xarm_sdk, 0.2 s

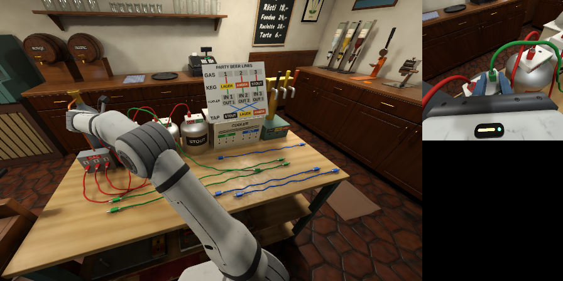R 721 362 1036, 77 -40 -50, -46 -89 -1, 27. Base. Camera 8 129 1396, 78 -20 -60, -24 -97 0
arm.set_servo_cartesian([720.6, 361.8, 1036.3, -179.2, -60.0, -28.1])
arm.set_gripper_position(208)
base.move(0.0, 0.0, 0.0)

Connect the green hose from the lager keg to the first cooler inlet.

arm.set_servo_cartesian([720.7, 361.6, 1036.6, -179.2, -59.9, -28.1])
arm.set_gripper_position(207)
base.move(0.1, 0.0, 0.0)
